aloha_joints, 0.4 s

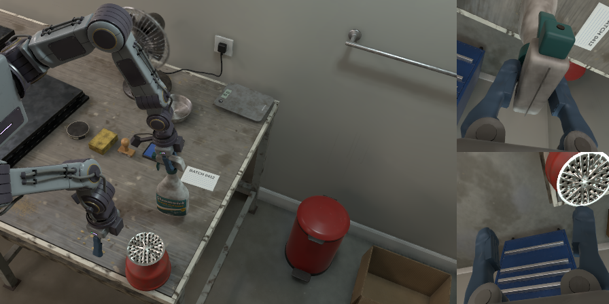R joints 113 -11 50 86 46 -25 9, 367 12 317, 0 0 -100, 0 100 0, 72. L joints 127 13 -10 109 -1 -7 -6, 385 317 294, 15 2 -99, -18 98 0, 23. Torso joints 724. Base. Camera 799 -441 1322, -20 63 -75, 92 38 7
[2.212, 0.224, -0.172, 1.909, -0.025, -0.130, -0.098, 0.32, 1.964, -0.200, 0.865, 1.502, 0.804, -0.433, 0.162, 1.00, 0.724, 0.000, 0.000, 0.000]

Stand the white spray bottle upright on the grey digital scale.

[2.222, 0.220, -0.174, 1.912, -0.021, -0.133, -0.097, 0.17, 1.963, -0.203, 0.864, 1.495, 0.804, -0.435, 0.161, 1.00, 0.724, 0.032, 0.045, 0.056]
